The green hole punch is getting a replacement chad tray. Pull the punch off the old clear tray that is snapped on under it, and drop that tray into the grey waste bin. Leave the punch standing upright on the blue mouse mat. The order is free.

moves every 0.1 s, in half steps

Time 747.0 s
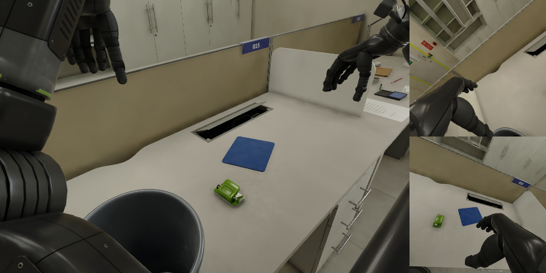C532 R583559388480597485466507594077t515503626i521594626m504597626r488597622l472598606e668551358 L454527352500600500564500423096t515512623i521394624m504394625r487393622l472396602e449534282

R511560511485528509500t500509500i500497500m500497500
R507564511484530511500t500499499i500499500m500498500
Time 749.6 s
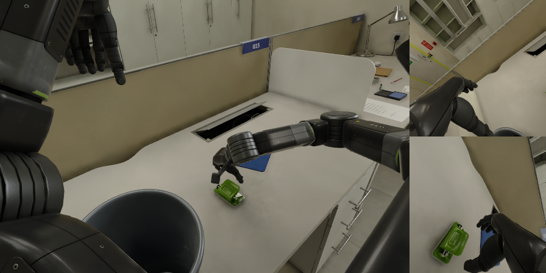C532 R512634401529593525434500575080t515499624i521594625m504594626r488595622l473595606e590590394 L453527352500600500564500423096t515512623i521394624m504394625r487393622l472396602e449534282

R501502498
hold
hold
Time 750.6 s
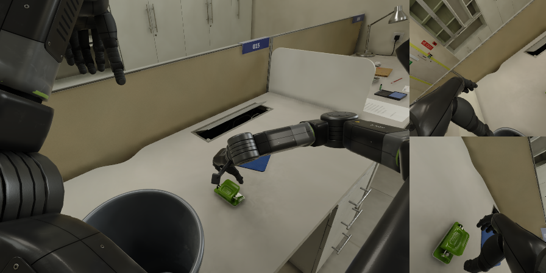C532 R512634401528593525434500575080t515499624i521594625m504594626r488595622l473595606e591590394 L453527352500600500564500423096t515512623i521394624m504394625r487393622l472396602e449534282

R502508497
R502520497
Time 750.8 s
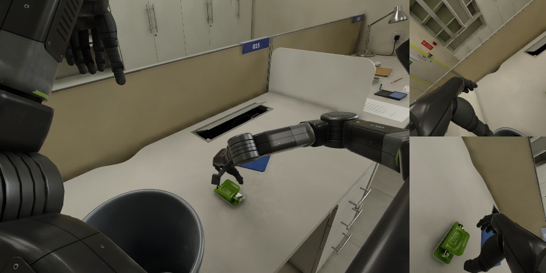C532 R512635401528593525434500575080t515499624i521594625m504594626r488595622l473595606e591590393 L453527352500600500564500423096t515512623i521394624m504394625r487393622l472396602e449534282

R502538497
R501550498
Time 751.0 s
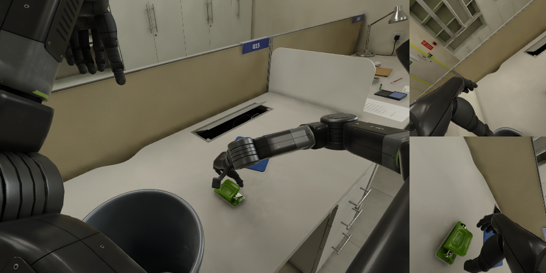C532 R512639401528593525434500575080t515499624i521594625m504594626r488595622l473595606e591591393 L453527352500600500564500423096t515512623i521394624m504394625r487393622l472396602e449534282

R502552497
R501542498t500502500i500498500r500498500l500499501
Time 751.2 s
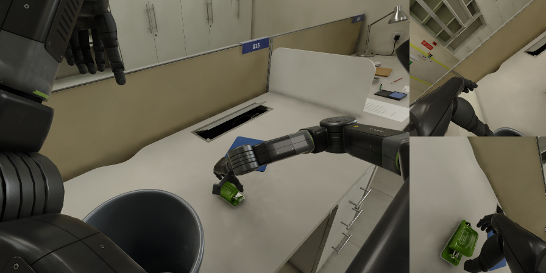C532 R512644400528593525434500575080t515499624i521594625m504594626r488595622l473595606e591593392 L453527352500600500564500423096t515512623i521394624m504394625r487393622l472396602e449534282

R501528498t500506501i500496501m500499500
R501518498t500502500i500499500
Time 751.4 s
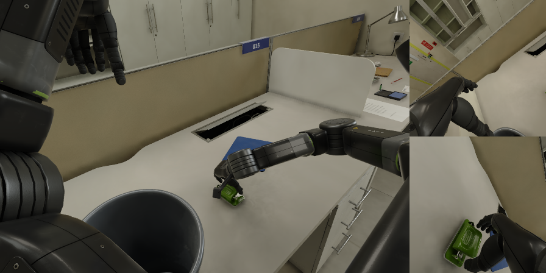C532 R512646401528593525434500575075t515502625i521592626m504594626r488594622l472595607e591595392 L453527352500600500564500423096t515512623i521394624m504394625r487393622l472396602e449534282

hold
Rm500499500
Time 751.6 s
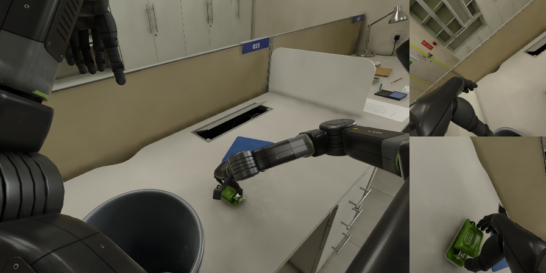C532 R512647400528593525434500575076t515502624i521592625m504593626r488593622l473594607e591595392 L453527352500600500564500423096t515512623i521394624m504394625r487393622l472396602e449534282

hold
Rt500506500i500493500m500495500r500495500l500495502
Rt500512500i500488500m500490500r500489500l500490502
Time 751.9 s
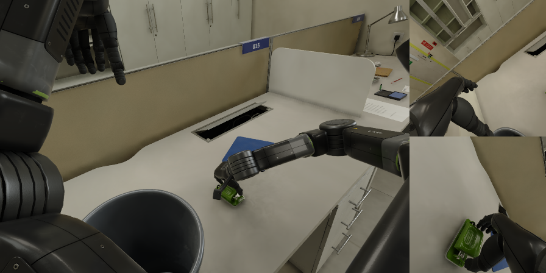C532 R512647400528593525434500575071t515504624i521589625m504590626r488591622l472592608e591595392 L453527352500600500564500423096t515512623i521394624m504394625r487393622l472396602e449534282

Rt500513500i500487500m500488500r500488500l500489502
Rt500501500i500499500m500501500r500494500l500495500
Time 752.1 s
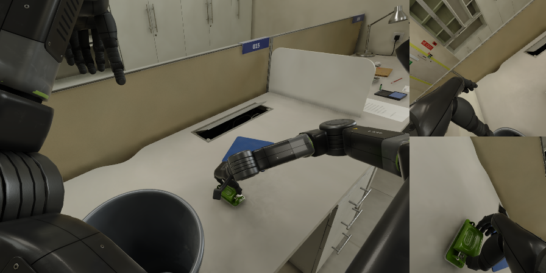C532 R512647400528593525434500575063t515507624i521586625m504584626r488582622l473584610e591595392 L453527352500600500564500423096t515512623i521394624m504394625r487393622l472396602e449534282

Rt500512500i500494500m500501499
Rt501525498i499488500m500499499
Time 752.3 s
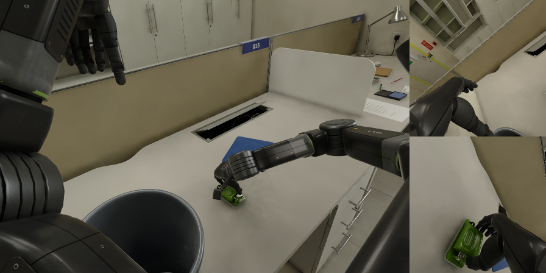C532 R512647400528593525434500575064t515508624i521586625m504587625r488582622l472584609e591595392 L453527352500600500564500423096t515512623i521394624m504394625r487393622l472396602e449534282

Rt502533495i499483499m500493499
Ri499482499
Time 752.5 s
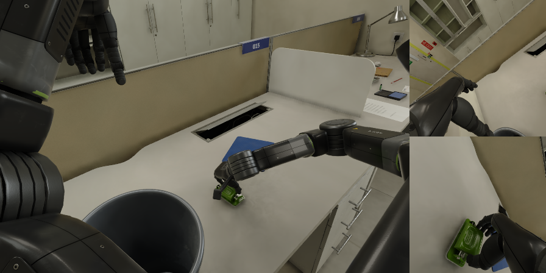C532 R512647400528593525434500575061t515511625i521588625m504587625r488582622l472585609e591595392 L453527352500600500564500423096t515512623i521394624m504394625r487393622l472396602e449534282

R500494500t503531494i499477498m500490499r500498500l500497500
R501488498
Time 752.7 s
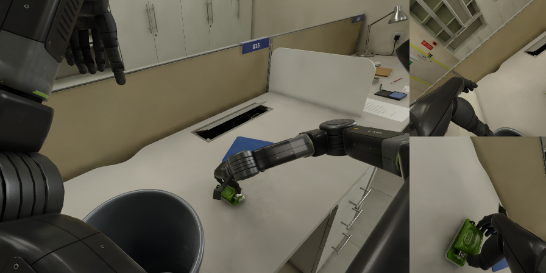C532 R512647401528593525434500575061t515511625i521588625m503586625r488582622l473583609e591595392 L453527352500600500564500423096t515512623i521394624m504394625r487393622l472396602e449534282

R501476498 L498502499501500498500t500498501i500501500m500501500r500502500l500501501
R500462497m501490499r500499500 L492510501504500495500t500490503i500505502m500503501e490510490
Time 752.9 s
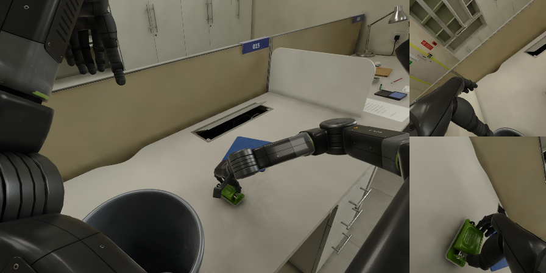C532 R512645400528593525434500575061t515511625i521588625m503586625r488581622l472582609e591594392 L453527352501600500564500423096t515511623i521395624m504394625r487394622l472396603e449535282

R499444494500496500500 L479526504507502488500t500496501i500504501m500505500r500505500l500503502e478520476
R497428490502490501500 L467542507510502480500t500492502i500507502r500503500e470524461
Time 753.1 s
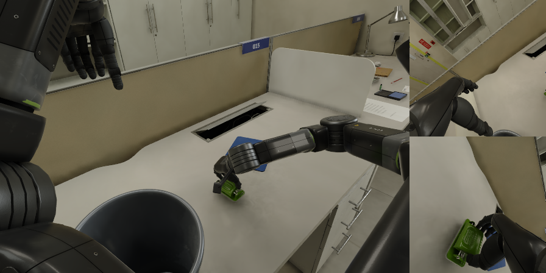C532 R512640400528593525433500574061t515511625i521588625m504586625r488580622l472582609e591593393 L451530353505600503563499423093t515506625i521399626m504398626r488397622l472398603e447536280

R497412485500484503500 L456556504514502473500t500500499i500502500m500500499l501500500e462542455
R496398479500478503500 L453564499517504468500t500500499i500501500m500499500r500503500l500502501e457560451
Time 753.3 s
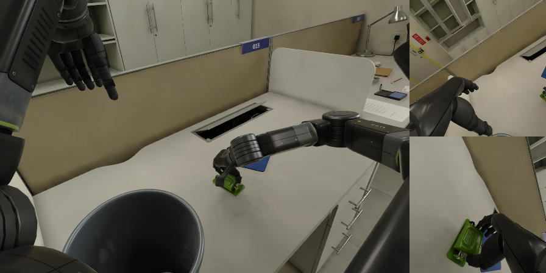C532 R512631399525593527429499570061t515511625i521588625m504586625r488580622l472582609e592589394 L447536354514599507563496422090t515504625i521401626m504398625r488398622l472398604e444539276

R495388471500472503500 L452564490520504465500t500494501i500503500m500502500r500505500l500504502e457580451
R494382465502470504500 L458558482521504463500t500499500i500501500r500502500l500501501e462578448
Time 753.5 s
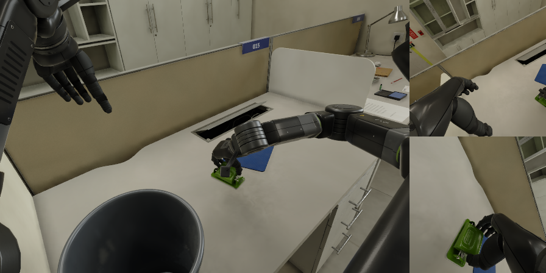C532 R511621396522593529422498563061t515511625i521588625m504586625r488580622l472582609e593585395 L442542354526596513561494421087t515502625i521402626m504399625r488401622l472401605e439546271

R492382458499470504500e499452507 L465552473520504462500t500496500i500503500m500505500r500505500l500502501e468580447
R490384454499470504500 L471546465521504463500t500499499i500503499m500505500l500503501e473574443
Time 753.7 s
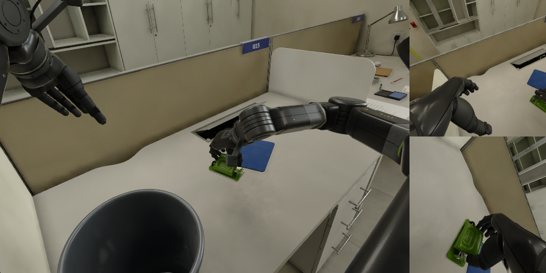C532 R510610392517593531416497555061t515511625i521588625m504586625r488580622l472582609e593579396 L440547351538591519559492419084t515501625i521404626m504401625r488403622l472402606e436553266

R488388450499470504500 L479542458520504462500t500498499m500505500r500505500l500505502e478574437
R486388446500470503500 L486534453520504465500t500498500i500503500m500505500r500504500
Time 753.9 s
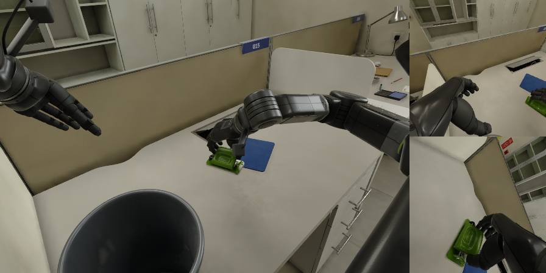C532 R508599388513594533411496546061t515511625i521588625m504586625r488580622l472582609e592575397 L438551348549584524557490418080t515500624i521406625m504405625r488406622l473408608e434561260

R486390441500472503500 L492528448518504464500t500496500i500505500m500505500r500505500l500502501
R486394436499470504500 L499526446518504464500m500505500
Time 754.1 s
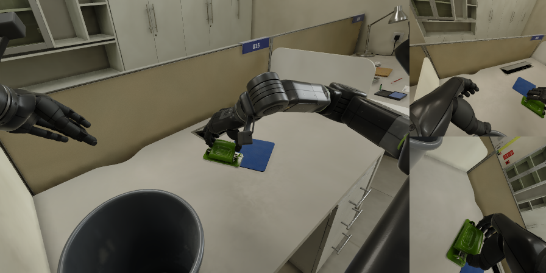C532 R507589382509594534407495537061t515511625i521588625m504586625r488580622l472582609e590570397 L438553343559576528554489417075t515498624i521409625m504408625r488409622l473409609e433567253

R485396435501470506500 L506522444520504462500t500494500i500503500m500501500
R484398432501470506500 L514518443521504463500t500484500i500507501m500504500
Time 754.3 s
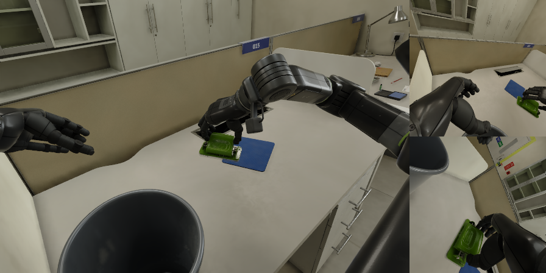C532 R505579376503594535404493528061t515511625i521588625m504586625r488580622l472582609e587565396 L438555338568566532552488415070t515495624i521411625m504409625r488410622l473408608e432573246

R483404428499470504500e463438489 L521514443520504465500t499500500i500501500m500501500
R481406424499468504500e468428485 L529510444518504464500t500503500i500499500
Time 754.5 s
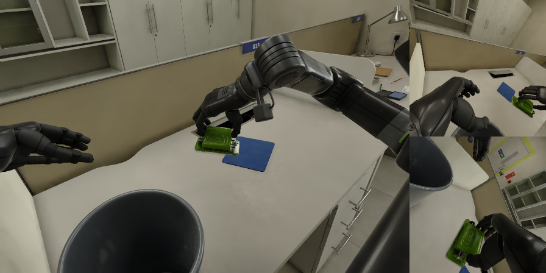C532 R502570369499594535402492518061t515511625i521588625m504586625r488580622l472582609e583559395 L441556332575555536550488414063t515490625i521414626m504411625r488410622l473408608e433578239

R480410421499468504500 L535508446518504464500
R481414417501468506500 L542504449518506464500
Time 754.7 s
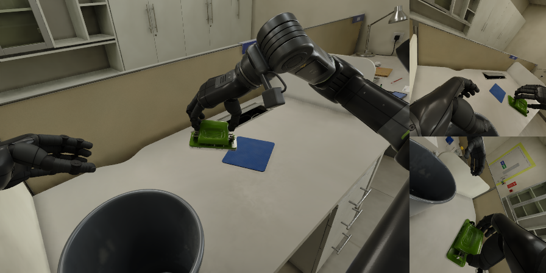C532 R500562361494594535401491507061t515511625i521588625m504586625r488580622l472582609e580552394 L444557327582543538547487413069t515495625i521411626m504410625r488410622l473408608e435582231

R481422414501466506500 L550504455518506464500
R479428413501466506500 L556500460518504464500t500501500
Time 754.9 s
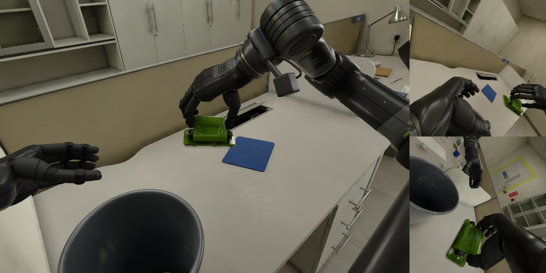C532 R498555353488593534401489496061t515511625i521588625m504586625r488580622l472582609e575548391 L449557323587531539544487411070t515495625i521411626m504410625r488410622l473408608e437585224

R476436410499464504500 L563500465518504464500
R477448409499464504500 L568498472520504465500
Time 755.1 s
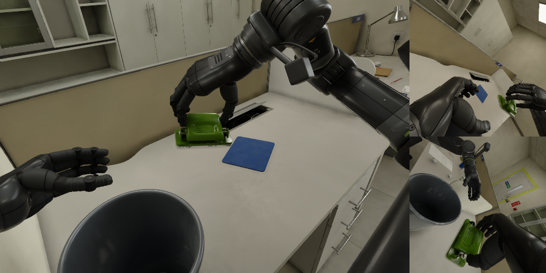C532 R495549344483593533402488484061t515511625i521588625m504586625r488580622l472582609e571544389 L455556320590518539542488410070t515495625i521411626m504410625r488410622l473408608e440587216

R480462416501466506500 L566500480517504468500
R483476431501472506500 L561500490514504473500e521522466
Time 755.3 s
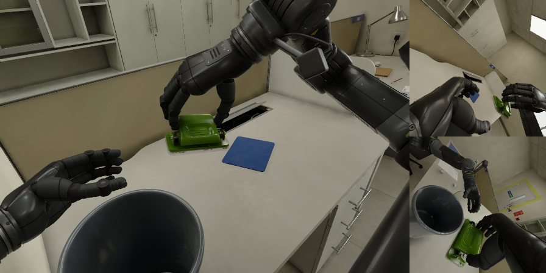C532 R492546336478593531405486473061t515511625i521588625m504586625r488580622l472582609e566541386 L461556318592506539539489409070t515495625i521411626m504410625r488410622l473408608e443590211

R489484449499478504500 L549498495510504480500
R495492468498484503500 L538496500
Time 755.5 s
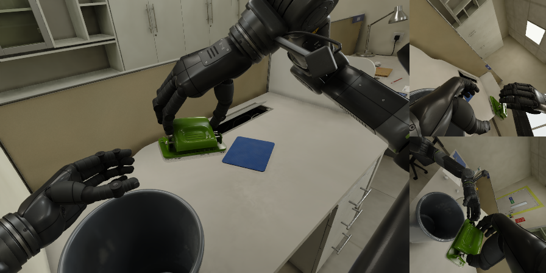C532 R491545331475592529407485467061t515511625i521588625m504586625r488580622l472582609e563541384 L465556317593499538538489408070t515495625i521411626m504410625r488410622l473408608e444591209

R498496483 L524496501
R501498493 L514498501500500500500
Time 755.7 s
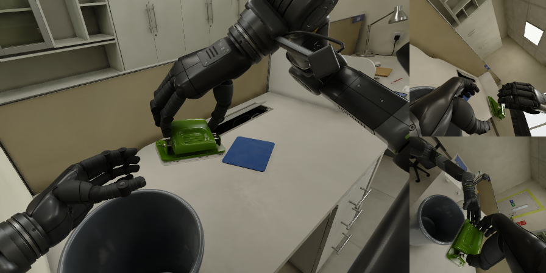C532 R490545330474592528408485465061t515511625i521588625m504586625r488580622l472582609e562541384 L467555318593498538537490408070t515495625i521411626m504410625r488410622l473408608e444592209

hold
hold
hold
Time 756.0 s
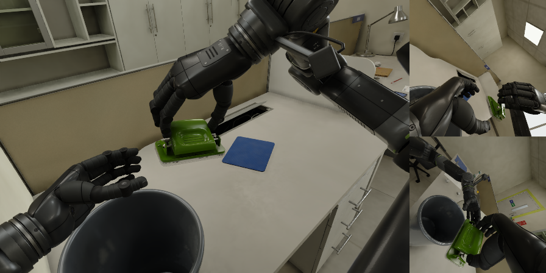C532 R490545329474592528408484465061t515511625i521588625m504586625r488580622l472582609e562541384 L468556318593498538538490408070t515495625i521411626m504410625r488410622l473408608e445592208

L502498501
hold
R504498501
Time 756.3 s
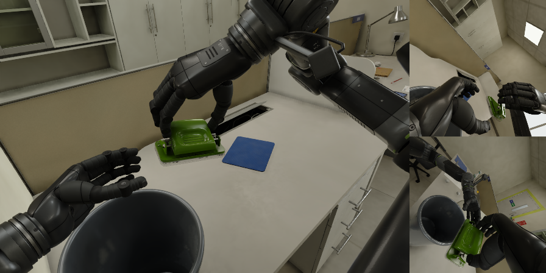C532 R490545329474592528408484465061t515511625i521588625m504586625r488580622l472582609e562541384 L467556318593498538538489408070t515495625i521411626m504410625r488410622l473408608e444592209

R506498502
hold
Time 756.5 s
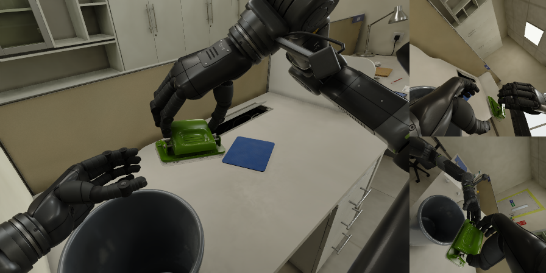C532 R491545330474592528408484465061t515511625i521588625m504586625r488580622l472582609e562541384 L467556318593498538538489408070t515495625i521411626m504410625r488410622l473408608e444592209

hold
hold
L515498504502500501500
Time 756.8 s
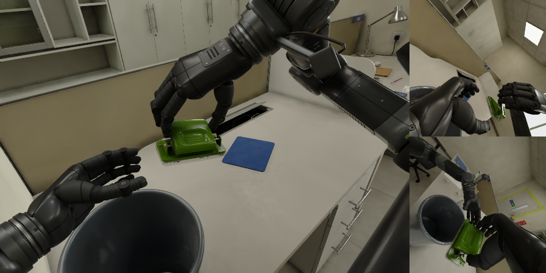C532 R491545330474592528408484465061t515511625i521588625m504586625r488580622l472582609e562541384 L467556318593498538538489408070t515495625i521411626m504410625r488410622l473408608e444592209

L531498512506500502500
L554498522508498503500
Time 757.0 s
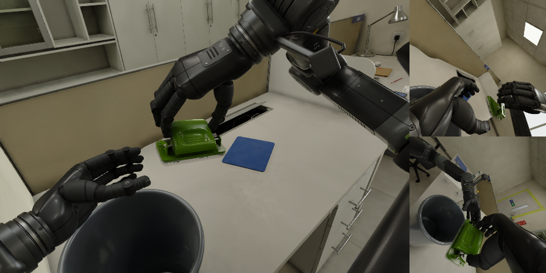C532 R491545330474592528408484465061t515511625i521588625m504586625r488580622l472582609e562541384 L469556318593498538538491408070t515495625i521411626m504410625r488410622l473408608e444592209

L572498528509498505500
L575498528
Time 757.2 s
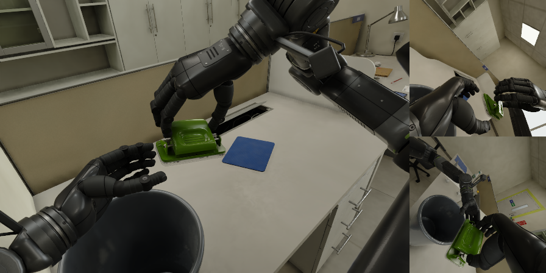C532 R491545330474592528408484465061t515511625i521588625m504586625r488580622l472582609e562541384 L476556321592498539538494408070t515495625i521411626m504410625r488410622l473408608e444593211

L566498526t500498500i500502500m500502500r500502500l500502501
L546496518t500497500i500501500m500501500
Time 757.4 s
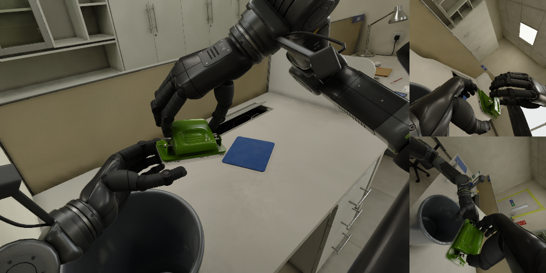C532 R491545330474592528408484465061t515511625i521588625m504586625r488580622l472582609e562541384 L482556324592499539538496408070t515495625i521411626m504410625r488410622l473409608e443592213

L531496512t500487500i500506500m500504500
Lt500498500i500501500m500501500
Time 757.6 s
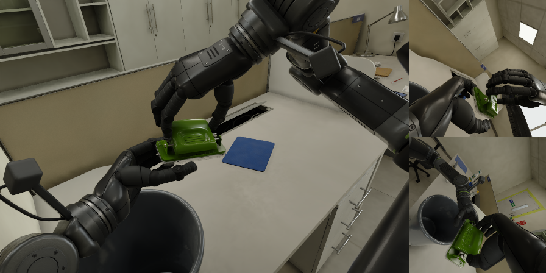C532 R491545330474592528408484465061t515511625i521588625m504586625r488580622l472582609e562541384 L485556325592499539538495408065t515492625i521413626m504412625r488412622l473410609e442591215

Lt500491500i500506500m500504500
Lt500506500i500498500m500499500
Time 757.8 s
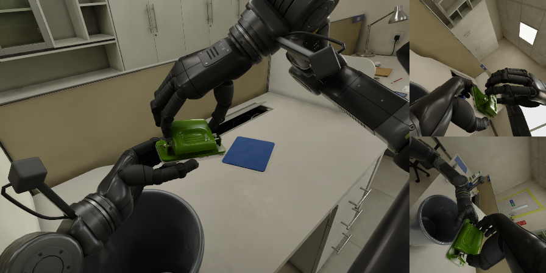C532 R491545330474592528408484465061t515511625i521588625m504586625r488580622l472582609e562541384 L486555325592498539539495408060t515488625i521415626m504413625r488412622l473410609e442591215

Lt500499500i500501500m500503500r500503500l500502500
Lt500497500i500504500m500505500r500508500l500508500
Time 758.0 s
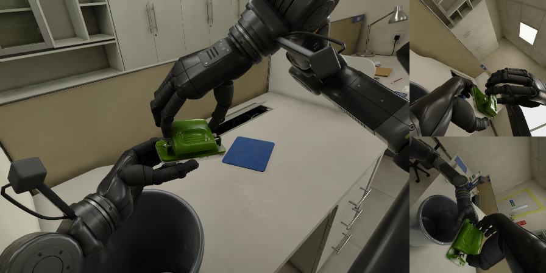C532 R491545330474592528408484465061t515511625i521588625m504586625r488580622l472582609e562541384 L486555325592498539539495408061t515490625i521415626m504414625r488412622l473411609e442591215

L504498501t500497500i500509500m500510500r500512500l500511500
Lt500497500i500504500m500505500r500505500l500504500
